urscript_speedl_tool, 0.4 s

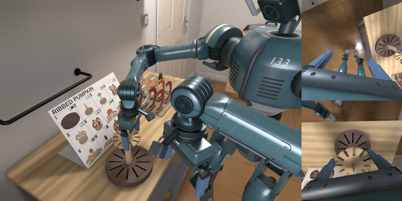R -78 537 566, -1 100 0, -28 0 -96, 105. L 72 393 298, 0 100 0, -49 0 87, 110. Base. Camera 719, 0 54 84, 100 1 0

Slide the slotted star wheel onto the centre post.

speedl(in_tool([0.000, 0.000, 0.026, 0.00, 0.00, 0.00]), a=5) # right
rq_move(36) # right
speedl(in_tool([0.000, 0.000, 0.000, 0.00, 0.00, 0.00]), a=5) # left
rq_move(0) # left
set_base([0.000, 0.000, 0.000])
